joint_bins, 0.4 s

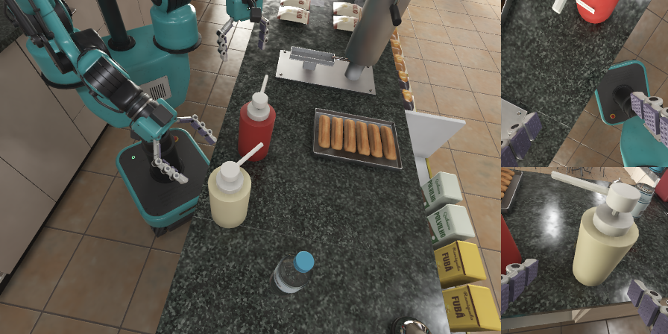R joints -9 22 156 25 42 -32, 566 -22 141, 69 39 -61, 49 -87 0, 116. L joints 14 -14 118 1 87 -17, 335 253 198, 5 0 -100, -5 -100 0, 116. Torso joints 221. Camera 901 -160 669, -41 36 -84, 57 82 8

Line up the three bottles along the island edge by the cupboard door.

121 116 139 162 153 77 255 128 128 128 128 128 128 255 128
